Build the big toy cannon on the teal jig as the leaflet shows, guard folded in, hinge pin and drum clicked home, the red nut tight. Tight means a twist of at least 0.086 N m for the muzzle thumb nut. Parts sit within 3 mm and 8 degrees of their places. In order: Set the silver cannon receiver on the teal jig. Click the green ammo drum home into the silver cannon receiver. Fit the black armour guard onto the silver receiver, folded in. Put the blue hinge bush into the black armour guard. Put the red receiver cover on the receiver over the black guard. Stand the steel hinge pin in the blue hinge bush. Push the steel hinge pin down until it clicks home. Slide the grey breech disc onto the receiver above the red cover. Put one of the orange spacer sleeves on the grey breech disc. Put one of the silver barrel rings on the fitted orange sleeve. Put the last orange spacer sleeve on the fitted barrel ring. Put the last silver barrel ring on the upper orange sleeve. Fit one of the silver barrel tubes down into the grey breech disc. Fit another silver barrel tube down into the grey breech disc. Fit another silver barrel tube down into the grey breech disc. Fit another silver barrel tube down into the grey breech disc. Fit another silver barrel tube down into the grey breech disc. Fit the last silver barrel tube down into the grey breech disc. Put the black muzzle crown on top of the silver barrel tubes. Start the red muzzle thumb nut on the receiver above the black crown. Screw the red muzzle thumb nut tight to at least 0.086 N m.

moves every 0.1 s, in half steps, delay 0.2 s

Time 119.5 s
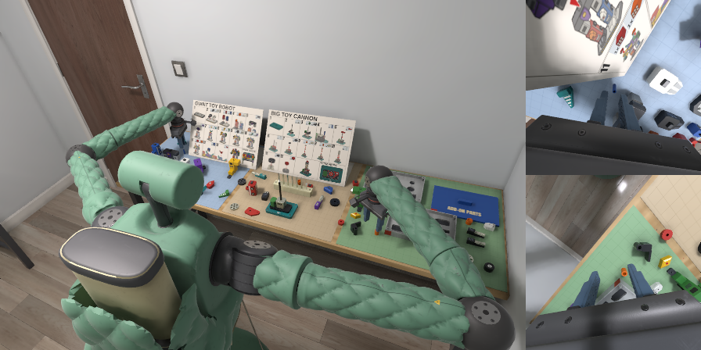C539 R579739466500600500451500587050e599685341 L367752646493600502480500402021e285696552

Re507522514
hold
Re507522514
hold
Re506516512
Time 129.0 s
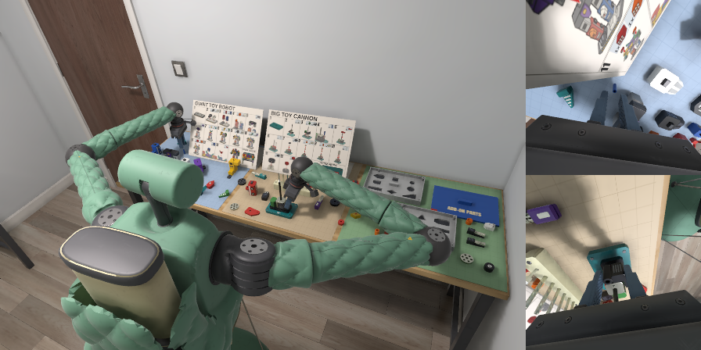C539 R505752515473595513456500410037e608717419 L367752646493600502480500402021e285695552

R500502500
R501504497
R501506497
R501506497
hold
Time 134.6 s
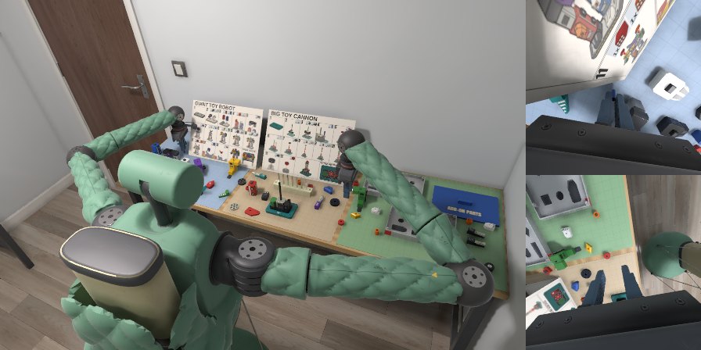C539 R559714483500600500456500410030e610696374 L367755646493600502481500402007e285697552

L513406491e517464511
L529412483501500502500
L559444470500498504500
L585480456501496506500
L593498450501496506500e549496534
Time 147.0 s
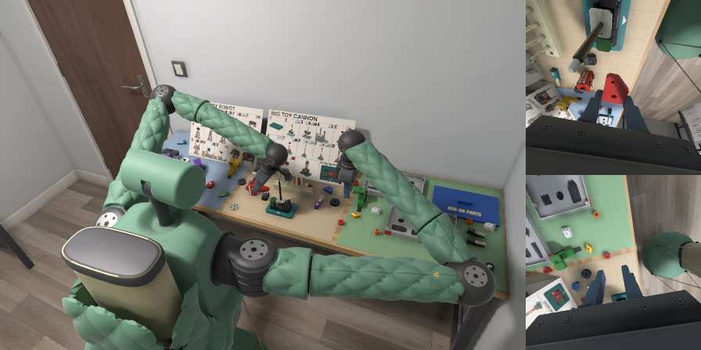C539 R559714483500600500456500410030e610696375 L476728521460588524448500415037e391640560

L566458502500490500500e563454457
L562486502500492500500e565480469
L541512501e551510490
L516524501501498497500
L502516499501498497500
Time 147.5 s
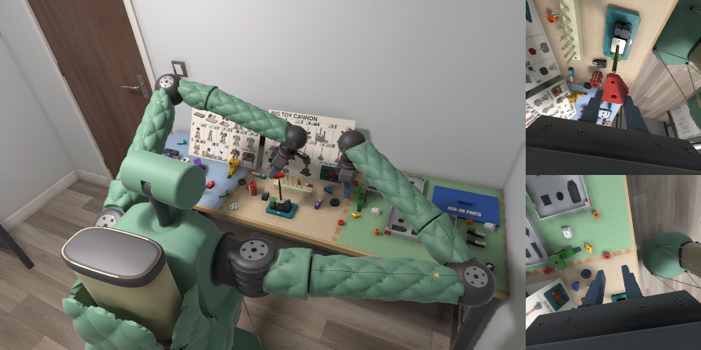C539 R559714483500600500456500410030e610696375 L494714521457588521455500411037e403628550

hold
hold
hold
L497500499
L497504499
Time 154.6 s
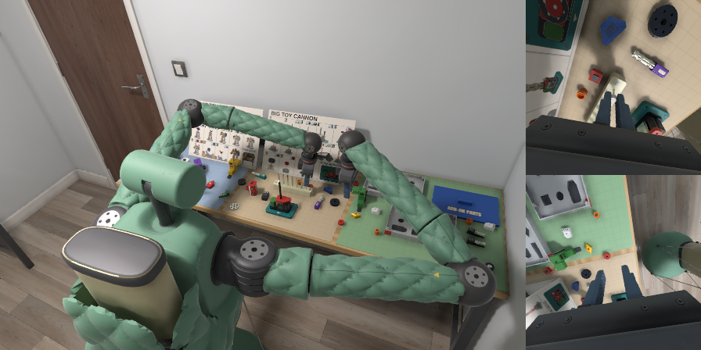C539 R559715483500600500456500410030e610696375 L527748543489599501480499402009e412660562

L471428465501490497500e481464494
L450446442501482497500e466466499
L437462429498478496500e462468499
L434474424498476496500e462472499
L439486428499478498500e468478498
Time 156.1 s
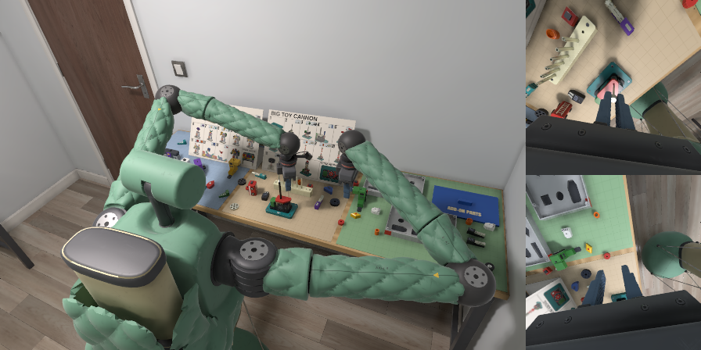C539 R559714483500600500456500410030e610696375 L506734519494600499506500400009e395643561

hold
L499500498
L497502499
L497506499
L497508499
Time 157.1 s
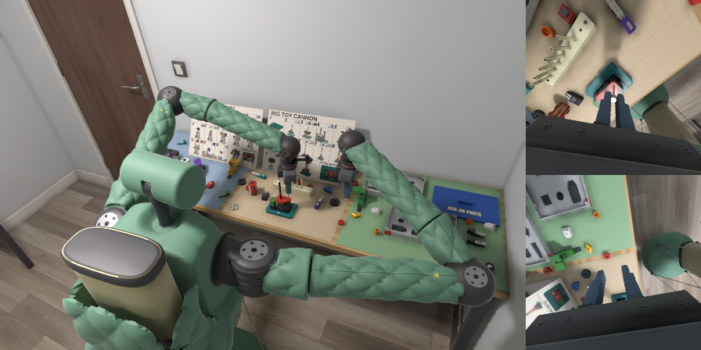C539 R559714483500600500456500410030e610696375 L506737519493600500507500400009e397644561

L497514499
L497518499e516512501
L498522501
L498526501
L497528499
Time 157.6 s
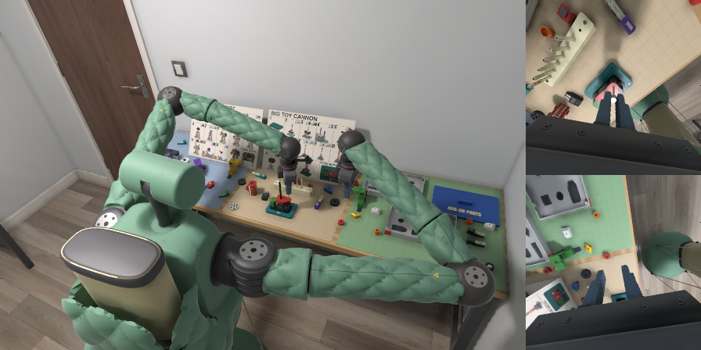C539 R559714483500600500456500410030e610696375 L506738519493600500507500400010e397644561

L496528500
L496526500
L496526497
L496526497
L497526499
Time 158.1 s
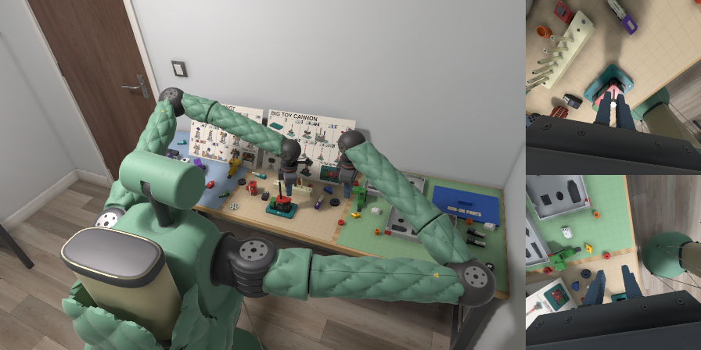C539 R559714483500600500456500410030e610696375 L506741519493600500507500400010e398646561

L496526500
L497498499
hold
hold
L496498497
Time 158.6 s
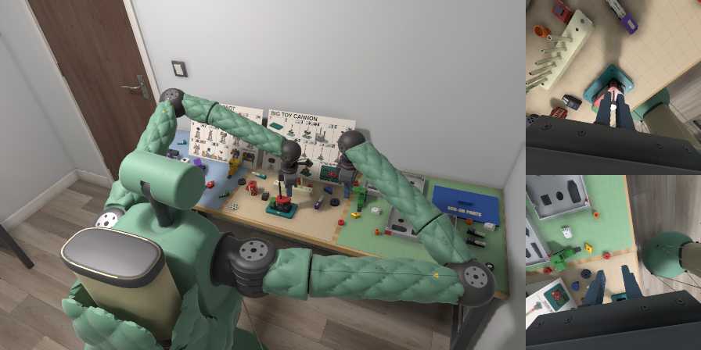C539 R559715483500600500456500410030e610696375 L506742519493600500507500400009e398647562

hold
hold
R497498499
L495498498500500500510
L495498498500500500509
hold
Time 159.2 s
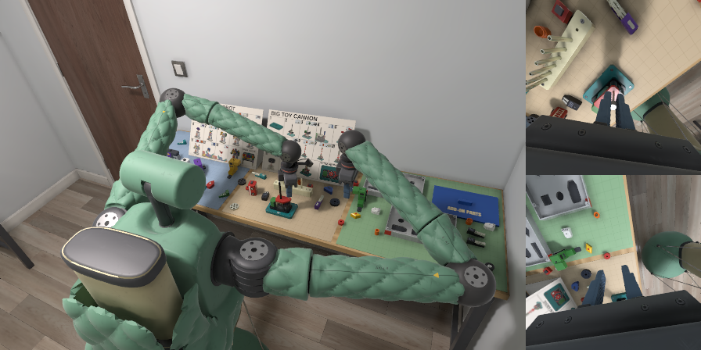C539 R559715483500600500456500410030e610696375 L506742519493600500507500400009e398647562

hold
L499494498
L497484499
L496478500502500499500
L495484498
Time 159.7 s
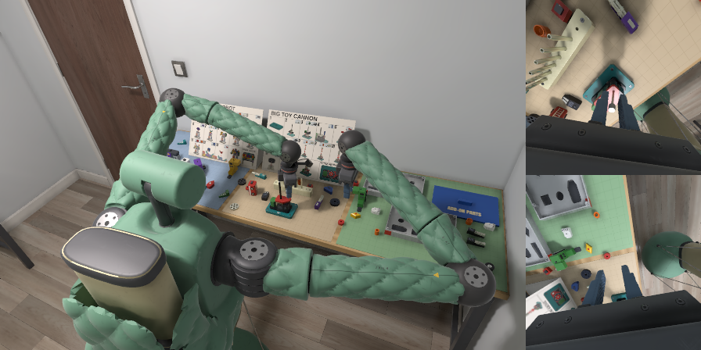C539 R559715483500600500456500410030e610696375 L506742519493600500507500400018e398647562

L496494497
hold
L499498498500500500482
hold
hold
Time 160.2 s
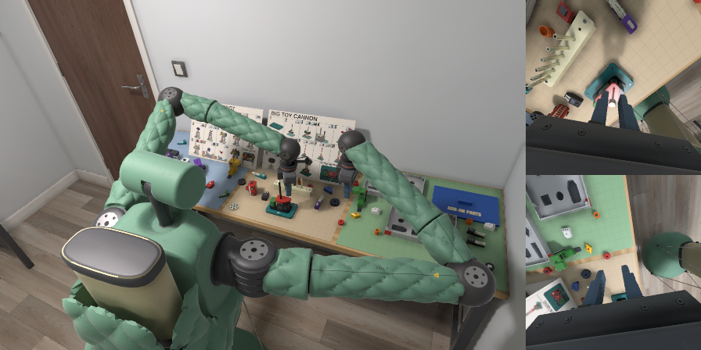C539 R559715483500600500456500410030e610696375 L506739519493600500507501400018e397645561

hold
hold
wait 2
L500496500500500504500
L502496499501500511500
L502498499500500513500
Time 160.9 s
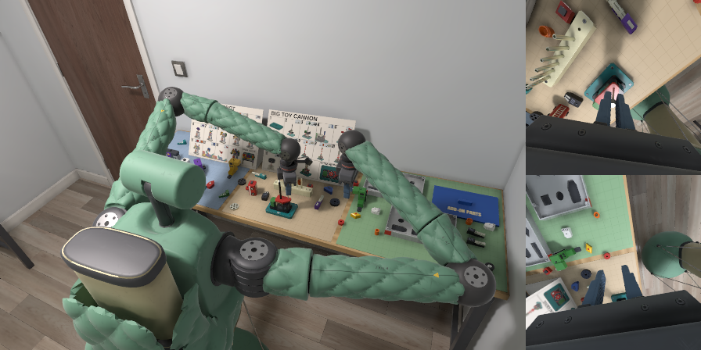C539 R559715483500600500456500410030e610696375 L506739519493600500507501400009e397645561

L502498499502500513500
L502498499501500511500
L502496499501500511500e533502490
L499498498
L497500499
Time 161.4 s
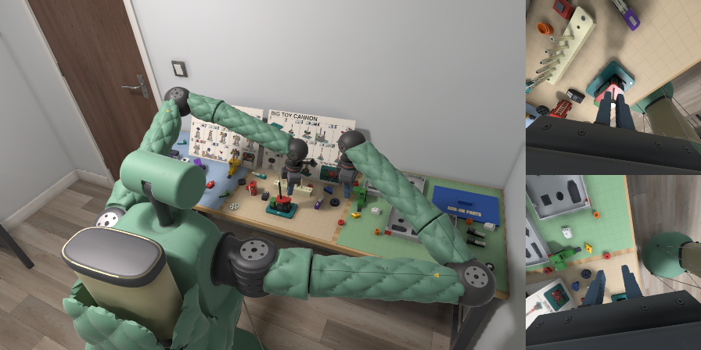C539 R559715483500600500456500410030e610696375 L507739519481598501507503400009e404645559

L496502500
L497502499
L497498499
hold
hold
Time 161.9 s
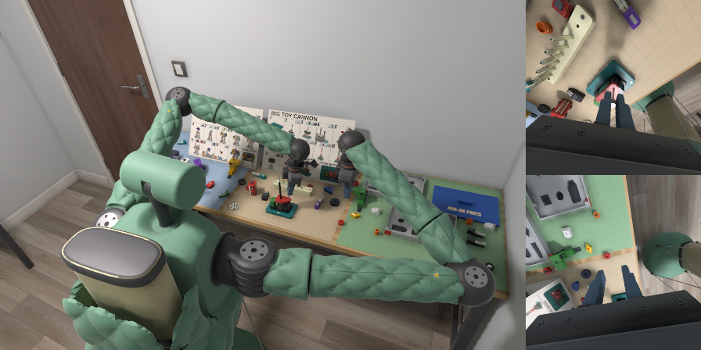C539 R559715483500600500456500410030e610696375 L507739519479598501507503400009e405644558

hold
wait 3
L499496498498500501500
L500496500497500504500
L500496500496500505500
L497496499494498505500
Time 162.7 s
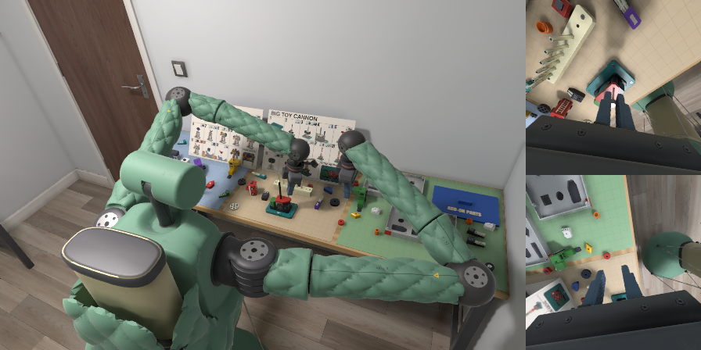C539 R559715483500600500456500410030e610696375 L507739519479598501507502400009e405644558

L497498499
L497500499498500501500
L497502499
hold
L497502499
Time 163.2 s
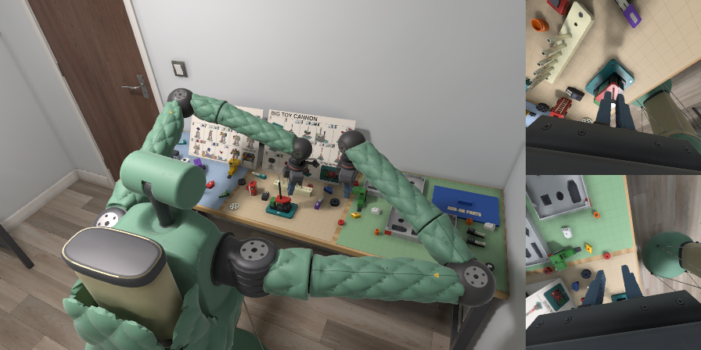C539 R559715483500600500456500410030e610696375 L507739519476597497508499400009e406646559

L497504499
L497498499
hold
hold
hold
hold
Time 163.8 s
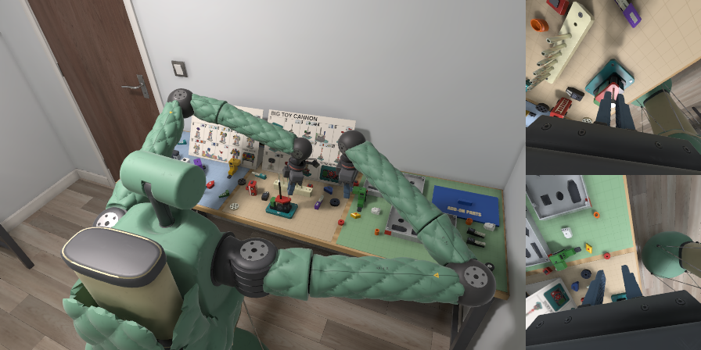C539 R559715483500600500456500410030e610696375 L507739519475597497507499400009e406647559

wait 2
L497496499
L497496499501500502500
L498496496504500503500
L498496496505500504500
hold
L497500499
L496502500
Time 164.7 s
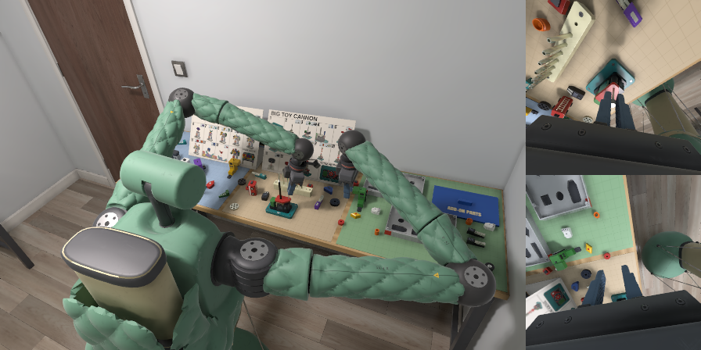C539 R559715483500600500456500410030e610696375 L507739519473596499507501400009e408645558

L496502500
L496502497
L496504497
L497498499500500500500
hold
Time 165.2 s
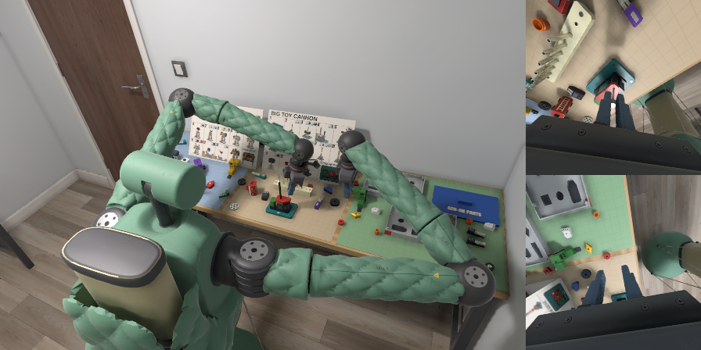C539 R559715483500600500456500410030e610696375 L507740519473596499508502400009e408646558

hold
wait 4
L496496497
hold
L495494498498500501500
L495496498497500504500
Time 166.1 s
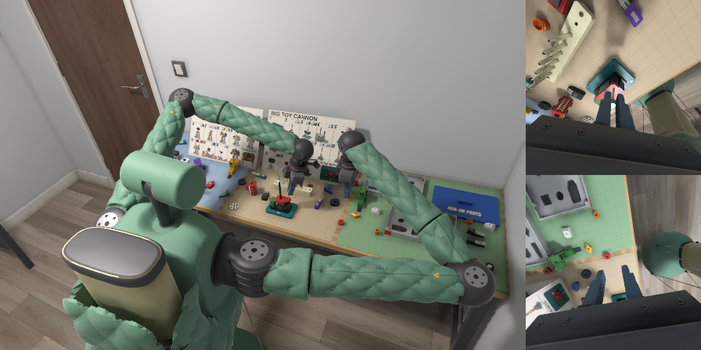C539 R559715483500600500456500410030e610696375 L507739519474596499508501400009e408646558

hold
hold
L496500497
L495502498
hold
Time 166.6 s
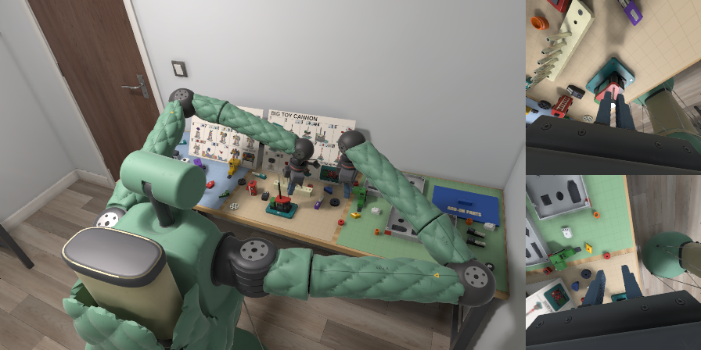C539 R559715483500600500456500410030e610696375 L507739519472596498507501400009e408646558

L496502497
L496504497
hold
L497498499
hold
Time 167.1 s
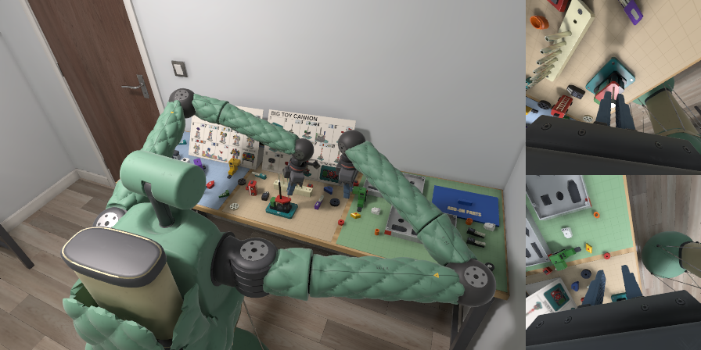C539 R559715483500600500456500410030e610696375 L507740519472596499507501400009e408646558

hold
hold
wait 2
L497498499500500500516
hold
hold
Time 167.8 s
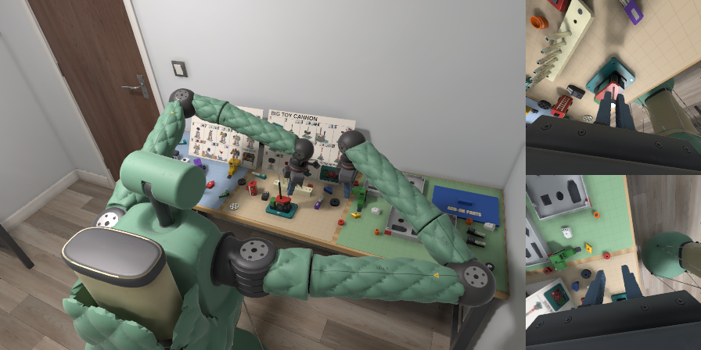C539 R559715483500600500456500410030e610696375 L507739519472596499507501400009e408646558

hold
L498496496499500498500
hold
L497494499
L497480499
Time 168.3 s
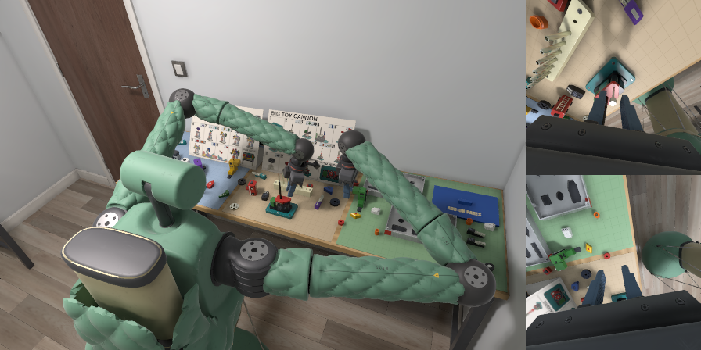C539 R559715483500600500456500410030e610696375 L507740519472596498507500400025e408646558

R496498500 L497462499
R483506506503500505500 L497440499
R469514514506500512500 L492426502e491474491
R454524524510500520500 L475418508501500497500e468464494
R441532530511500526505 L452422516502500495500e442468500
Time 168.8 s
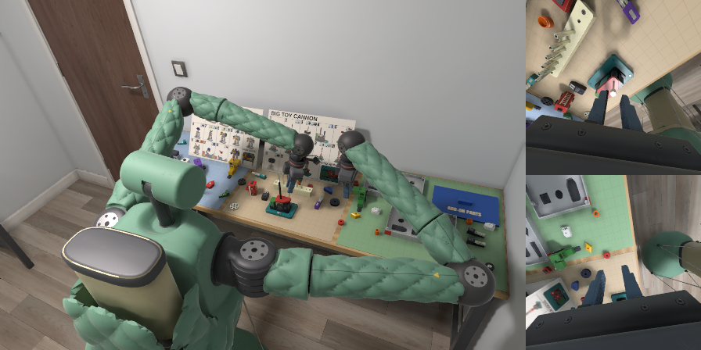C539 R558715484498600501456500410030e610697375 L507732518473596498507500400025e406644558

R431538535514500531500 L430444525500500491500e416482511
R425542538515500533510 L416466529499500489500e401494517
R426540540517502534500 L411478532501500488500e395502518
R426542540517502534505 L406482532503500487500e388508514
R427540537517500534500 L408484531501500488500e389514512
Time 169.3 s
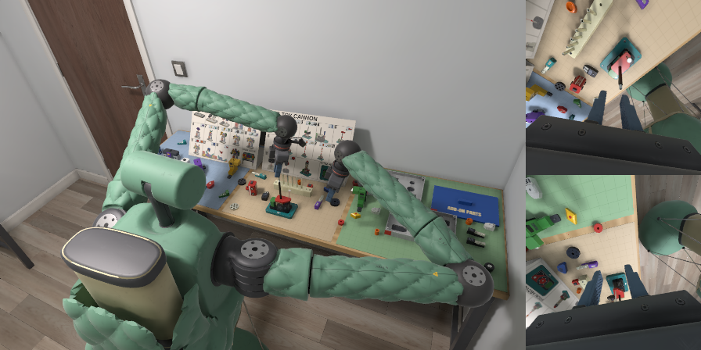C539 R543725493475596512456500410040e610699376 L493716524479598498507500400025e386635559

R426540540516500535505 L408484531501500488500e388516505
R428538539515500535500 L418490528502500490500e401518504
R430540538517500534500 L430498525500500491500e416524503
R433542536516502532500 L451512518e446524505
R439544531514502527500 L472524507501500497500
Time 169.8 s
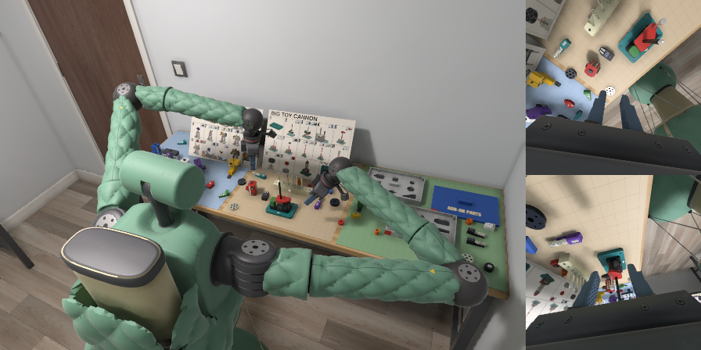C539 R523737505447581526455499411050e610705379 L469713534490600499507500400025e353637562

R461544520509500518500 L490518503
R480538510505500511500 L497506499
R490520503 L498498496
R495504498
hold
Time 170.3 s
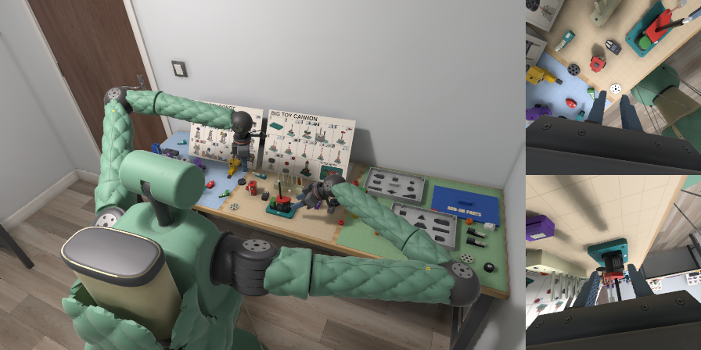C539 R511749512432565534455500411050e610712383 L463717537493600499507500400025e345640562

hold
R490506503
R481512507
R478516509
R476516510
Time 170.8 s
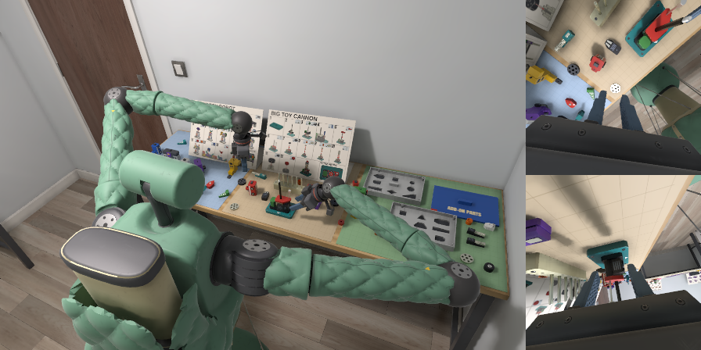C539 R510751513432564535455500411050e610713384 L462716537493600499507500400025e344640562

R476514510
R479512506
R486506503
hold
R499498498
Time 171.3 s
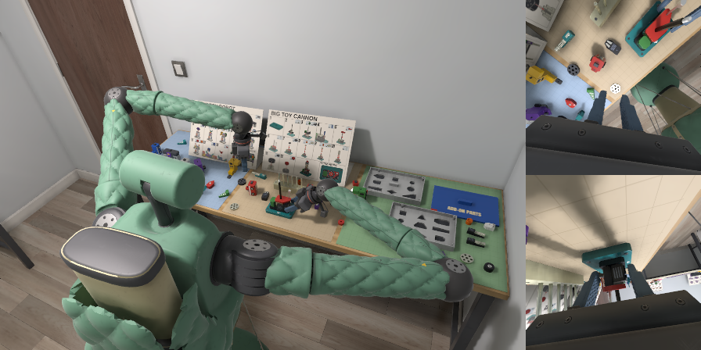C539 R505755516432564535455500411050e610717390 L463716537493600499507500400025e345640562

R499498498500498500486
hold
hold
hold
hold
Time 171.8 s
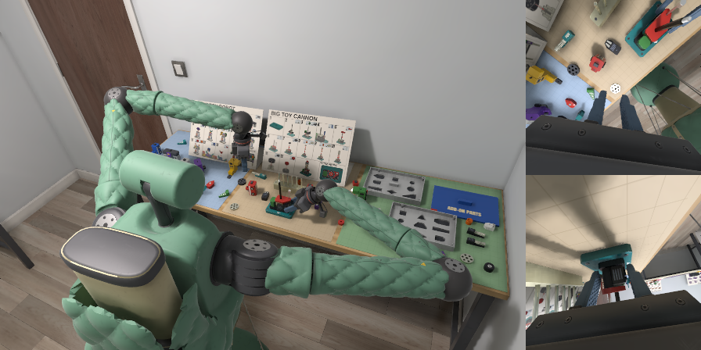C539 R504756516431564534456500410037e610718391 L463716537493600499507500400025e345640562

hold
R500498500
hold
R500498500
hold
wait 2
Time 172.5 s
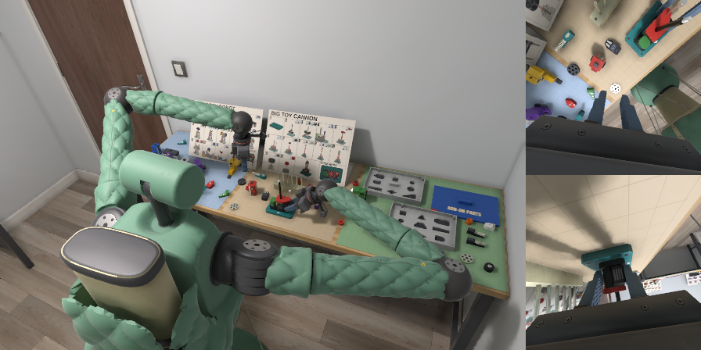C539 R505756516431564534456500410037e610718391 L463716537493600499507500400025e345640562

hold
R500498500
hold
R500496500
hold
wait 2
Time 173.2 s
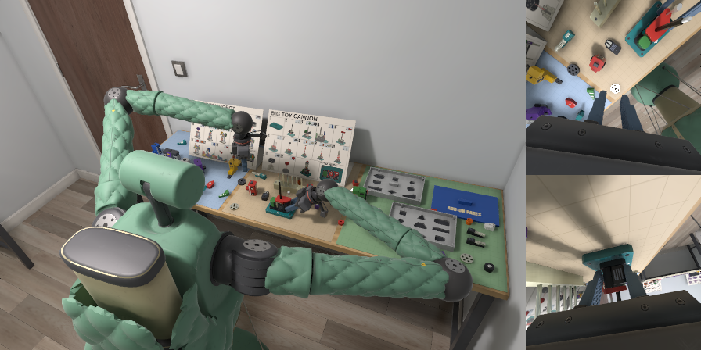C539 R505756516431564534456500410037e610718391 L463716537493600499507500400025e345640562

hold
R497498499
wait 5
R497496499
hold
hold
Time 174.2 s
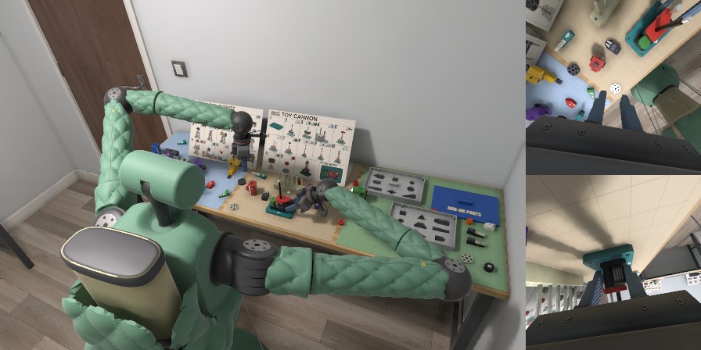C539 R505756516431564534456500410037e610718391 L463716537493600499507500400025e345640562

hold
R495498498
hold
hold
hold
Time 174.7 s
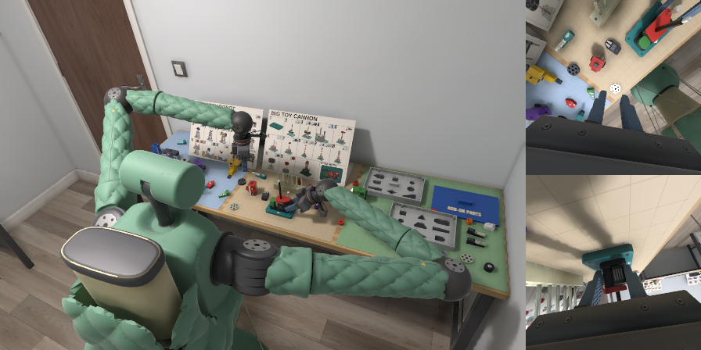C539 R505756516431564534456500410037e610718391 L463716537493600499507500400025e345640562

hold
hold
hold
R497498499500500500513
hold
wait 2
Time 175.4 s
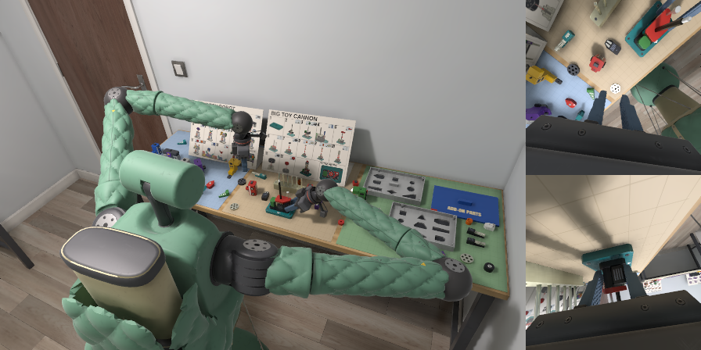C539 R505756516431564534455500410041e610718391 L463716537493600499507500400025e345640562

R499494498
R504490495
R511486495 L506498495
R518480491 L521498489
R527472486 L541498484
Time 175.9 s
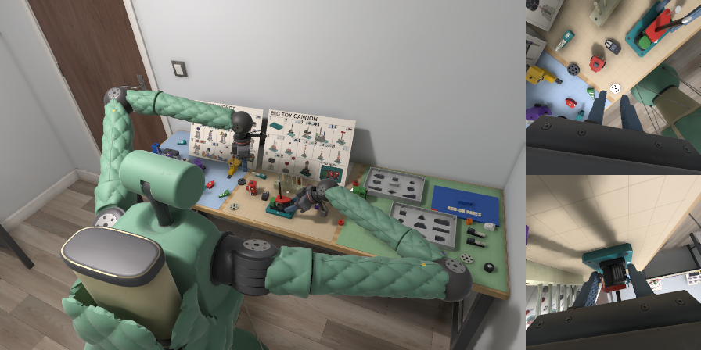C539 R506755515431564534455499410050e610717390 L463716536493600499507500400025e345640562

R534464483 L557498475501500497500e568494506
R535464480500500496500 L570498471e582492503
R530466480497500490500 L582498467503500496500e596494503
R532468479492500484500 L587498464e602500502
R543460474489500479500 L591498463501500497500e605500498
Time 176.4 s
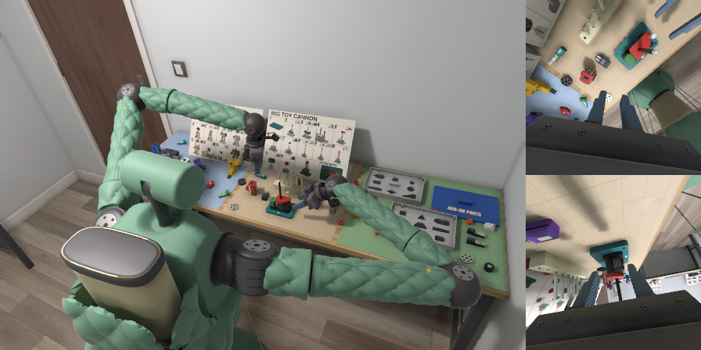C539 R514747511433566534455500411050e610712382 L478717530494600500507500400025e359638563

R553452468488500472495 L586506465501500497500e599506497
R560446463486500469500 L578520467503500496500e595514497
R561444462485500467490 L561538474e577524501
R563442461485500465500 L538556483501500497500e559534506
R563440461483500466485 L520560490e540536509
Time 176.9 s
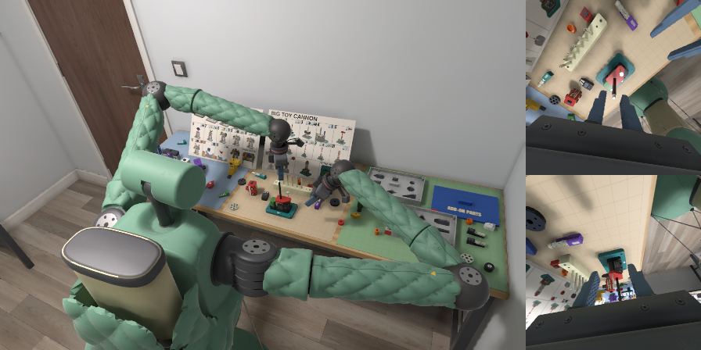C539 R528736502450583525455500411050e610705377 L501720520496600502507502400025e384637560

R565440460484498468500 L507548496e525532510
R567438459485498465485 L501530497e517522507
R567440459485500465500
R563442461485500467500
R558450464485500472500 L497498499
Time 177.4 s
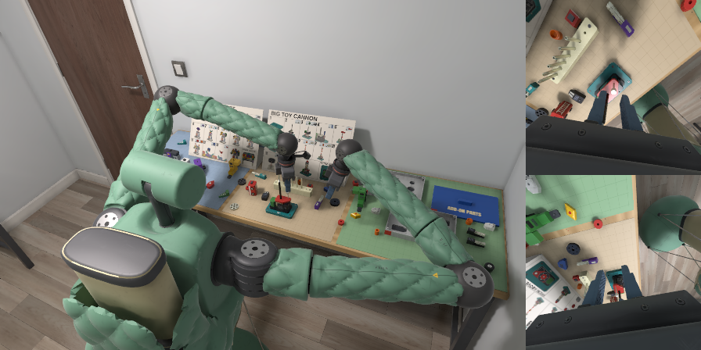C539 R546720491478597511456500410029e610699375 L505733518497600502507502400025e393643561

R548470471487500475500
R531498482491498482500
R515512490495498489500
hold
R499500498
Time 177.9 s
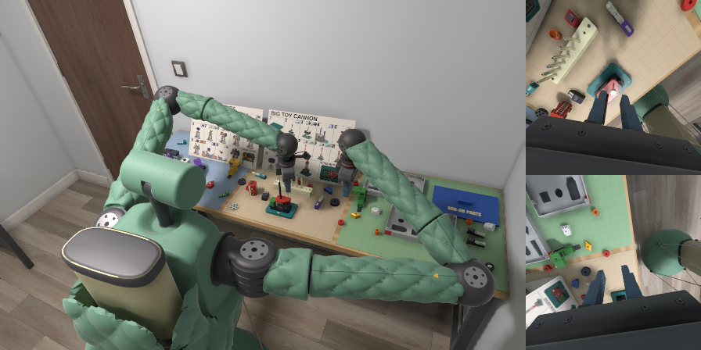C539 R559714483499600501456500410029e610697375 L505733518497600502507502400025e394643561

hold
hold
L497510499
L498524501
L498528501
L497524499
